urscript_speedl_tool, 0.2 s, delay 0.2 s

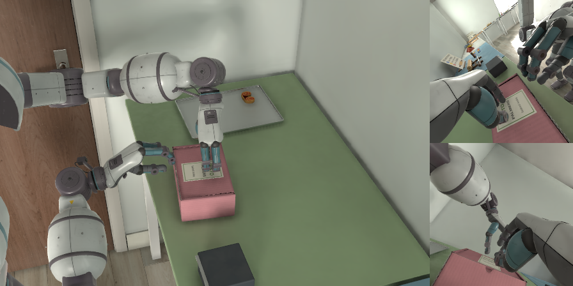R -134 1016 1123, 81 48 34, 50 -87 3, 22, tips 22 37 153, 30 79 154, 6 79 154. L -13 1035 1153, 1 100 -1, -17 1 99, 22, tips 22 -37 153, 30 -79 155, 6 -79 155. Base. Camera 1154, 0 64 77, 100 -1 0

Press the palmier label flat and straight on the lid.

speedl(in_tool([-0.071, 0.044, -0.109, 0.00, 0.00, 0.00]), a=5) # right
rq_move(138) # right
set_thumb([-0.001, -0.033, 0.000]) # right
set_index([0.000, 0.035, 0.000]) # right
set_middle([0.000, 0.036, 0.000]) # right
speedl(in_tool([0.003, 0.001, 0.038, 0.00, 0.00, 0.00]), a=5) # left
rq_move(206) # left
set_thumb([-0.001, 0.006, -0.001]) # left
set_index([0.000, 0.000, 0.000]) # left
set_middle([0.000, 0.000, 0.000]) # left
set_base([0.000, 0.000, 0.00])
